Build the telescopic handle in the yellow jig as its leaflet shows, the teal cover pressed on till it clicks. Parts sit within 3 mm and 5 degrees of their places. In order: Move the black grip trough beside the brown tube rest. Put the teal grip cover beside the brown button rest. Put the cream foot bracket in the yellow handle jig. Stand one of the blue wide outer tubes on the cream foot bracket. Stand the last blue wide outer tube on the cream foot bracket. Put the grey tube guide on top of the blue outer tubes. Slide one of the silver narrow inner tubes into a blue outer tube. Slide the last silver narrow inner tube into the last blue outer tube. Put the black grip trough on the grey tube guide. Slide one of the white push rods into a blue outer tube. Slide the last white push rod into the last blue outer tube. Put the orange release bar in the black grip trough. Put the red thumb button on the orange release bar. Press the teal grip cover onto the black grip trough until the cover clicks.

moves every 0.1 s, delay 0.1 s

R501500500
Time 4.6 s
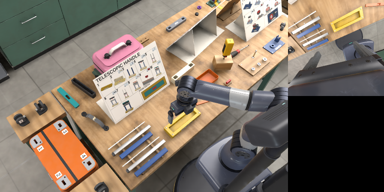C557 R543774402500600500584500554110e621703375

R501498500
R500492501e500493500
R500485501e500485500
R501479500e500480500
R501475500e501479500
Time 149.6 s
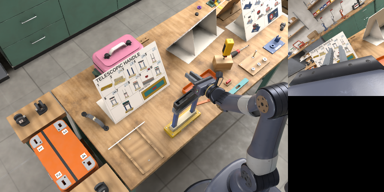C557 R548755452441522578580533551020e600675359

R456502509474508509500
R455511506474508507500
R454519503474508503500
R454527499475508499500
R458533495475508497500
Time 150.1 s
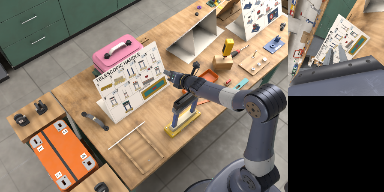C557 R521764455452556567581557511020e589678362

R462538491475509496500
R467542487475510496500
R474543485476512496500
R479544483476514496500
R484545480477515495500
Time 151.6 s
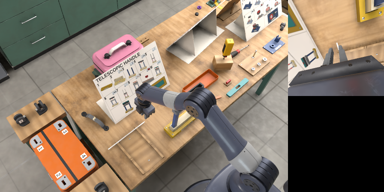C557 R501822429500600500565500424020e552716383

hold
hold
hold
R501498500
hold
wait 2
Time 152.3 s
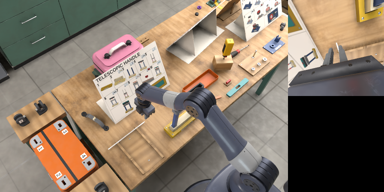C557 R501822429500600499565500424020e552716383

R501503500
R502508500
R502515500501501500500
R502520499
R502524499
R502524499
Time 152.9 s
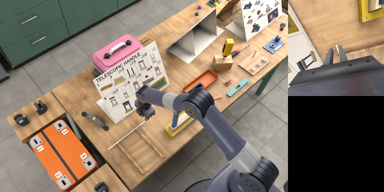C557 R501829429500600500565500424020e550721385

R501520500
R501515500
R501510500
R501506499
R501502499
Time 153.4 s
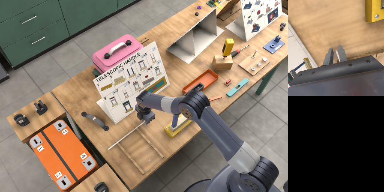C557 R501839429500600500565500424020e548726386

hold
hold
R501499500500500500480
hold
hold
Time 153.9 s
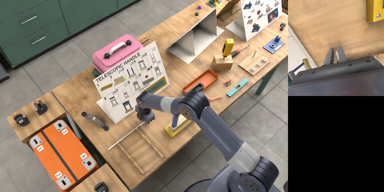C557 R501839429500600500565500424007e548726386

hold
hold
hold
R501497500
R501493500
R501486500
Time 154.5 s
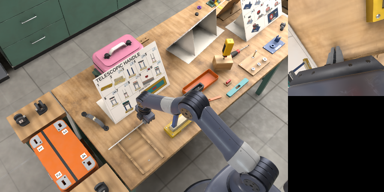C557 R501837429500600500565500424005e548725386

R501479500501499501500
R500469500502496502500
R500459500504493503500
R500450501508489505500
R500443502511484506500
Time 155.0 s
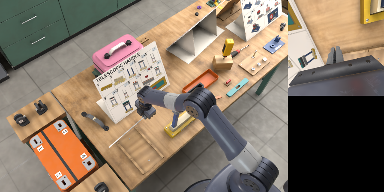C557 R501820429495600507572509431005e554711381

R500438502513481507500
R501437502515480507500
R503436503517479507500
R504437502518480507500
R505437502519480507500
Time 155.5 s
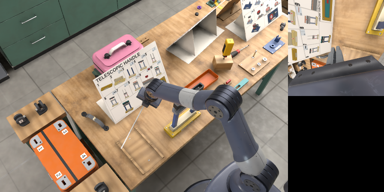C557 R501786431475592530589534469005e570688366

R507436501520481506500
R509438501520483505500
R511438501521484504500
R513438500523484503500
R515440498523485502500
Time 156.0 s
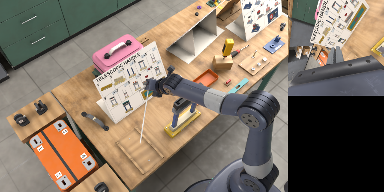C557 R506752431454572551588545516005e590675350

R517441497524487502500
R520442497525488501500
R523443496525490501500
R526444494526491501500
R530445492526493501500
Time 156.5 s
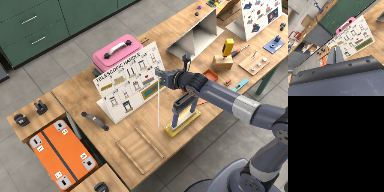C557 R519718428438539568579527555005e609670333

R534448491525496502500
R536452489525498503500
R536461487523499504500
R531474487520499503500
R524489488516499501500
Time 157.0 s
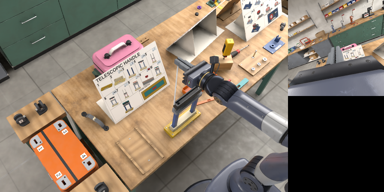C557 R535698421435507575576507565005e625673315

R515502493510500500500
R508510498
R503512500501500500500
R501510500
R500505500
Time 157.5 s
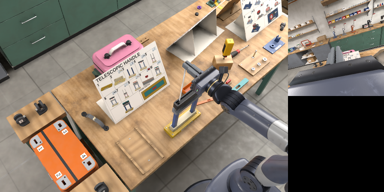C557 R540702419435500576576500565005e625673312

R500502501
hold
hold
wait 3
R500501500
hold
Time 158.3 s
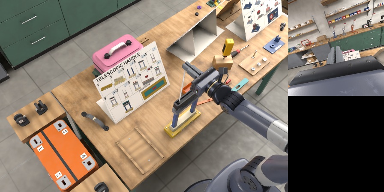C557 R539703419435500576576501565005e625673313

R500501501
R500500501
hold
R500500500
R500502500
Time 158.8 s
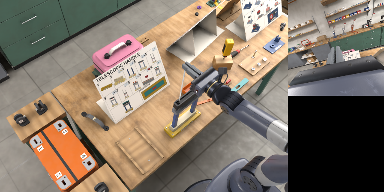C557 R539703419435500576576501565005e625673313

R500504500501501500500
R500507501
R500509501
R501510501
R501511500
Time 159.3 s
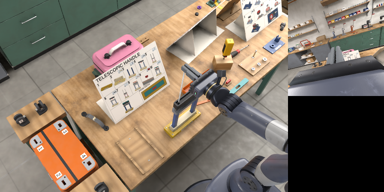C557 R539707419435499576576500565005e624673315

R500510500
R500508500
R500505501
R501503501
hold
